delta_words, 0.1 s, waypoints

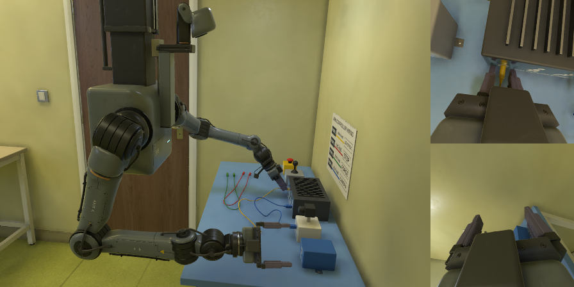R 212 518 817, 100 -3 -2, 2 89 -46, 94. L 376 666 1597, 59 80 -8, -13 0 -99, 30. Base. Camera 720, 1 27 96, 100 -2 0

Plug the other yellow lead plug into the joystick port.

R up 1 tipaway 0 L left 9 up 9 tipaway 0 B500500499
